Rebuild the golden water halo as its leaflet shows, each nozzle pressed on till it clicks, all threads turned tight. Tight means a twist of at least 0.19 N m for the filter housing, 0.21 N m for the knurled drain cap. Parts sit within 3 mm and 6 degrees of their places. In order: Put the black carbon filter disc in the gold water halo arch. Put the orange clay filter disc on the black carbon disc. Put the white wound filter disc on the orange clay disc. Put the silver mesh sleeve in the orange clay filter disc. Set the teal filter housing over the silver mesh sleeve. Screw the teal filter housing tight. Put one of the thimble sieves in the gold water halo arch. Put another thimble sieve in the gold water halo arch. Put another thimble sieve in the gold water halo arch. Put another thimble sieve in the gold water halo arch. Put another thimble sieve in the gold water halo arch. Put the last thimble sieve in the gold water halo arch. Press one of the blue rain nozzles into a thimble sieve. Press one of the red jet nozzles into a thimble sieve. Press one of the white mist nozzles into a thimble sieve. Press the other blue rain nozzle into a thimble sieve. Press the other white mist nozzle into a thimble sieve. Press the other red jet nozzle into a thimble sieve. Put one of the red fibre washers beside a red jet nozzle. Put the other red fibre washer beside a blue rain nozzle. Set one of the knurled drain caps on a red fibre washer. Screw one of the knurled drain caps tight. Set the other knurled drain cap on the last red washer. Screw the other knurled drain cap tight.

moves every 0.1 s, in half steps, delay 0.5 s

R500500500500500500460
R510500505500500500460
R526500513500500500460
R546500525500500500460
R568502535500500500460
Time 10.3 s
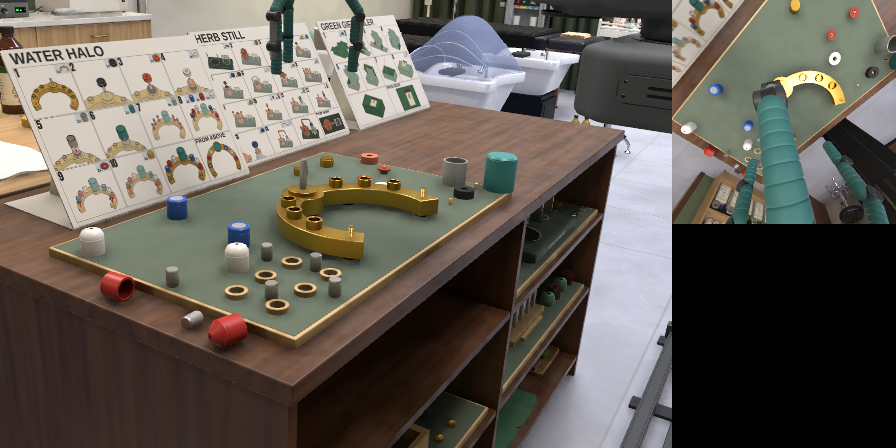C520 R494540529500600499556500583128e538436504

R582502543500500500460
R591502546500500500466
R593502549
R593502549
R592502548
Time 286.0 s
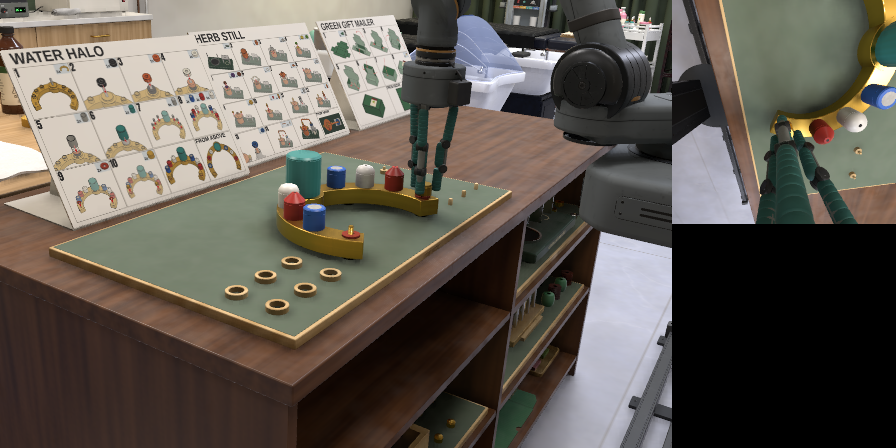C520 R545587540500600499400500499027e574468515

R500500500500602500504
R500500500500602500500
R500500500500604500500
R500500500500604500500
R500500500501604499500
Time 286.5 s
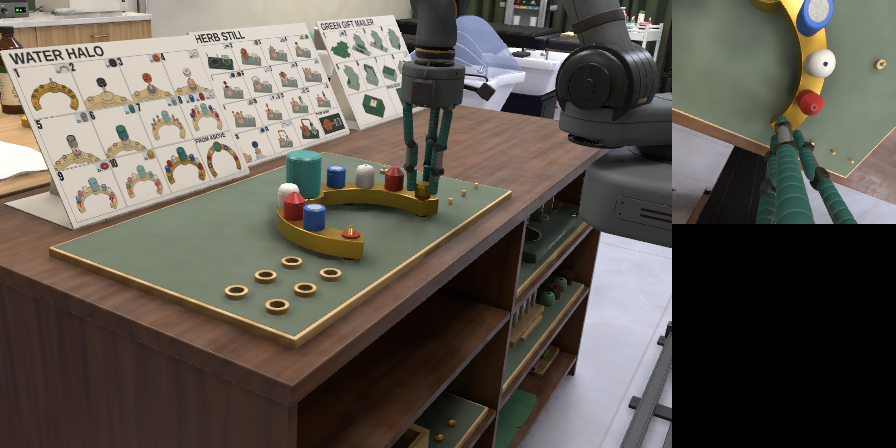C520 R545587540501600499445501583027e573469514

R500500500501604499500
R500500500500602500500
R500500500500602500500
R500500500500604500500
R500500500500604500500
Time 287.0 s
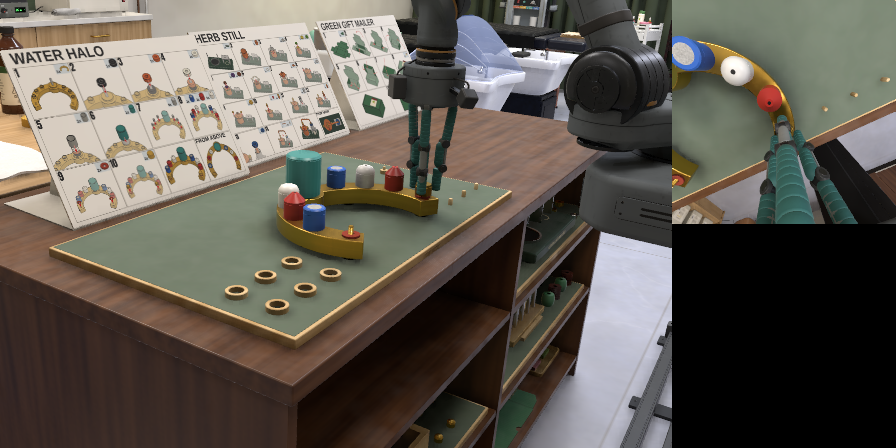C520 R545587540500600499539501592027e574471512

R500500500500604500500
R500500500500604500500e503508494
R500500500500604500500
R500500500500604500500
R500500500500580500500
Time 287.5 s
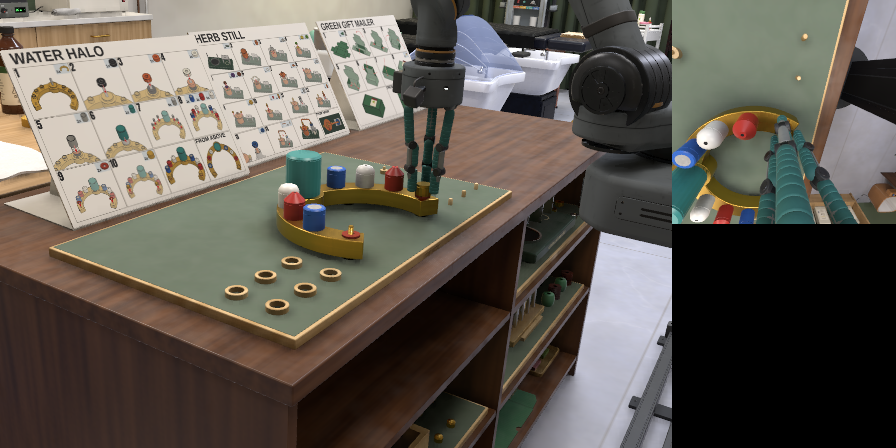C520 R545587540500600499596500528027e574471512

R500500500500540500500
hold
hold
R500500500499524499500
R500500500499542499500
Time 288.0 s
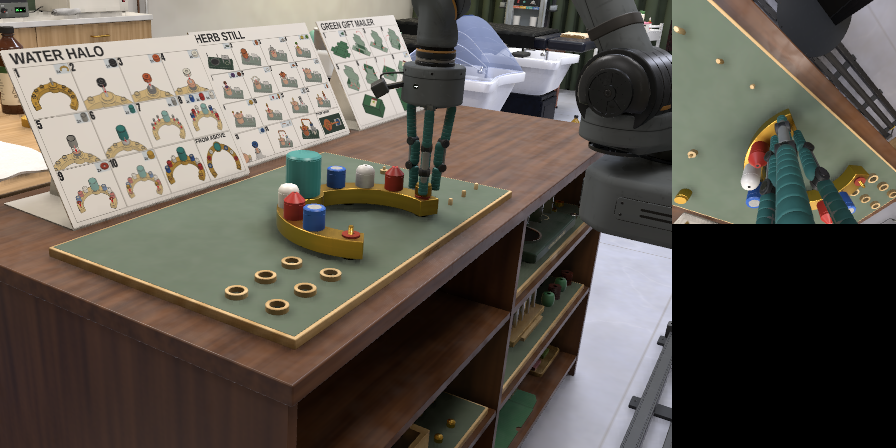C520 R545587540500600499577499436027e575473510

R500500500500532500500
hold
hold
R500500500500524500500
R500500500501544499500
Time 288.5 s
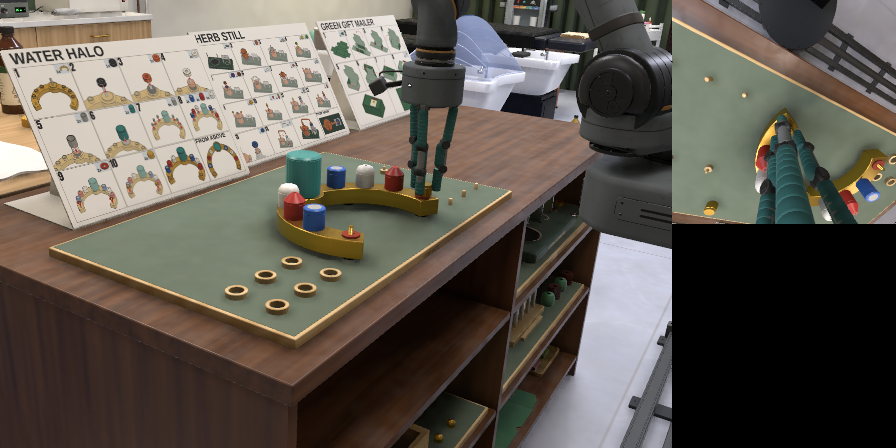C520 R545587540500600498555498417027e575473510

R500500500500532500500
hold
hold
R500500500500526500500
R500500500500544500510
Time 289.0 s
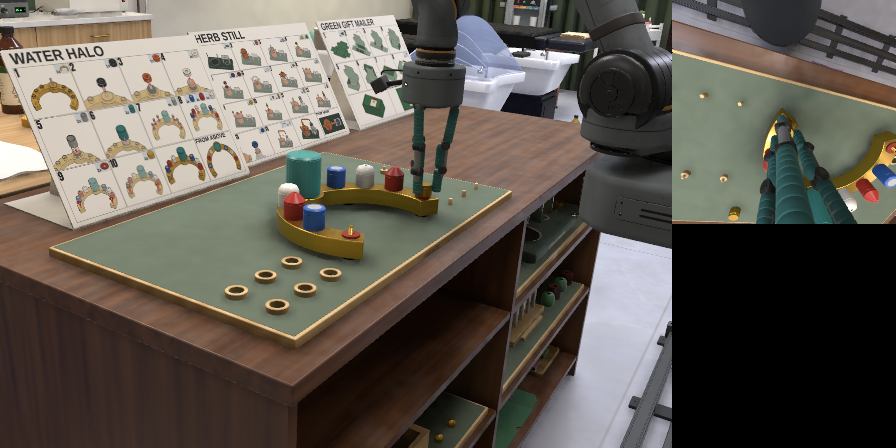C520 R545587540500600499537499407027e575473510

R500500500500536500500
hold
hold
R500496500
R500482500
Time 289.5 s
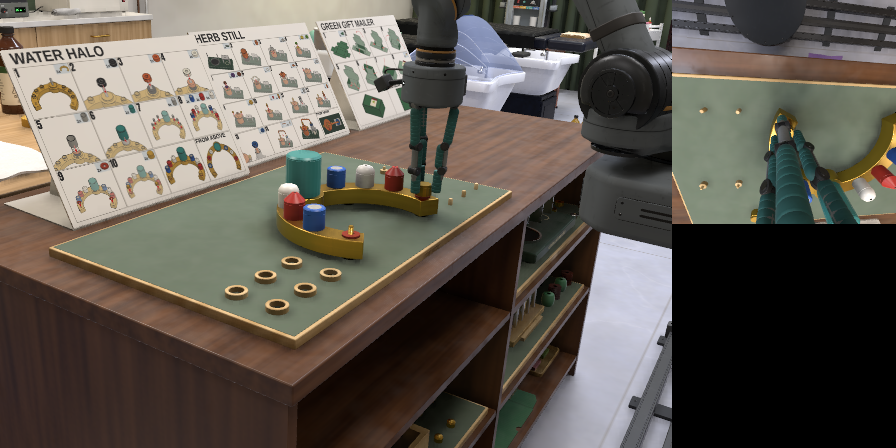C520 R545587540500600499518499402027e575473510

R500464500
R499446501499498499500
R494436505499494499515
R481454518501482499500
R468478530501470499500
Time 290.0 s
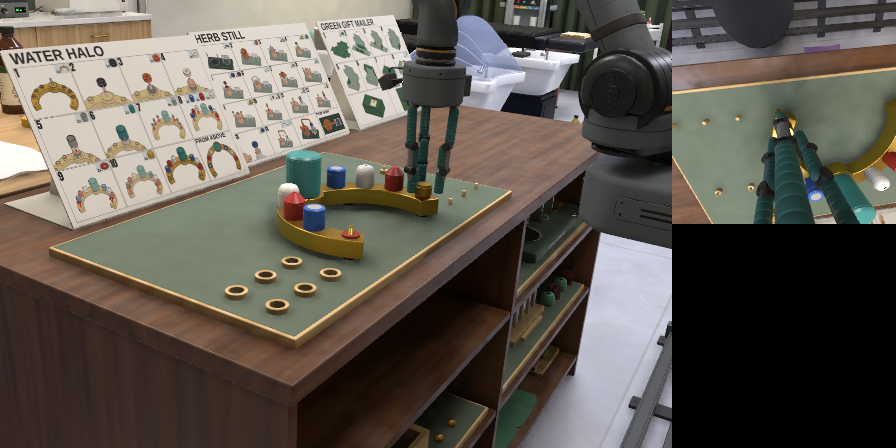C520 R545587540500600499507499400037e575473510

R462496536500464500500
R462504539500462500500
R464506537500464500500
R462506536500464500500
R462506536501464501500e472524526
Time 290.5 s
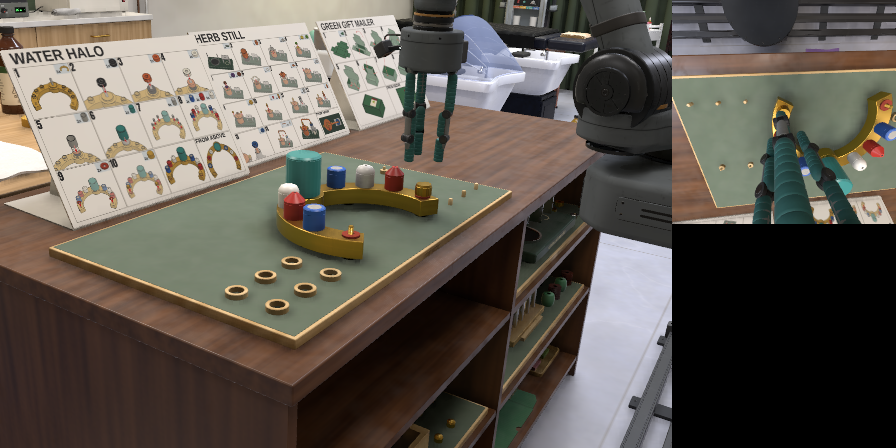C520 R542573543500600500517500401045e578469507

R462504536500464503500e475524526
R464504534500464503500e475518532
R462506539501464501500
R462506539501464501500
R462504536501464501500
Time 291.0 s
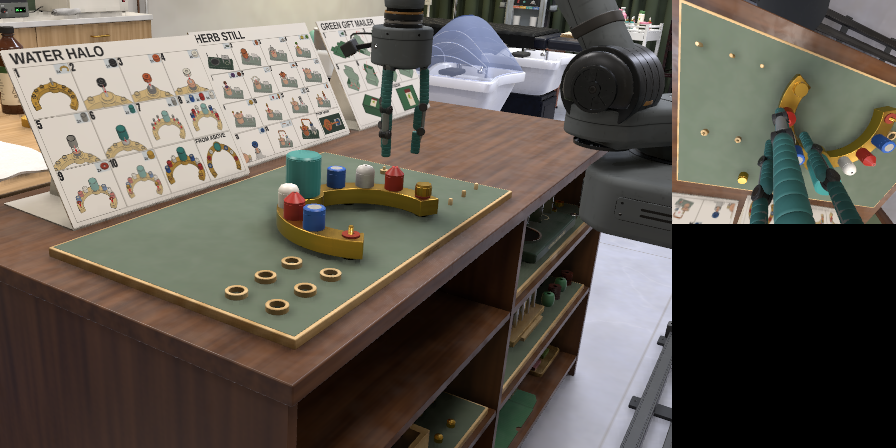C520 R531574553501600500550499413052e570473516

R462504533501464501500
R462506536503464503500
R462506536501464501500
R462504536501464501500
R462504536500464503500
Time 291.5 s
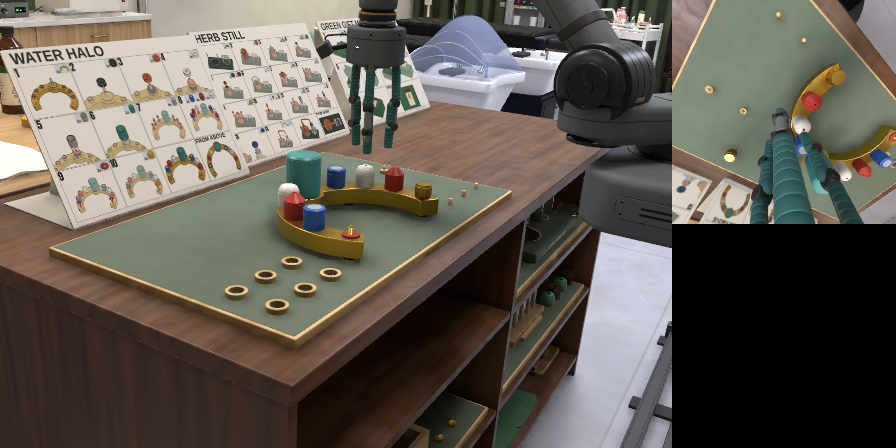C520 R522576562501600500574499433052e562479525

R462504536500464503500
R464506537501466501500
R464506537501466501500
R462506536500464503500
R461504537500464503500
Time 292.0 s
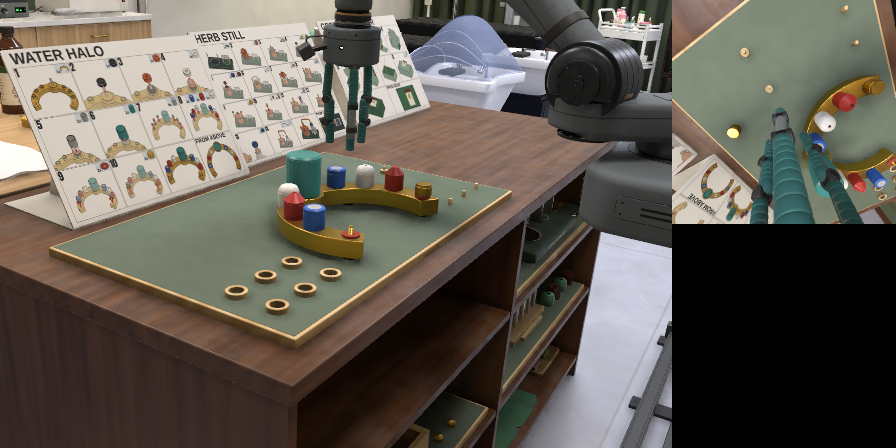C520 R510577573500600501594500466052e554485535

R461506537501464501500
R462510536501464501500
R464522534501466501500
R467532532500470503500
R477540522500480503500
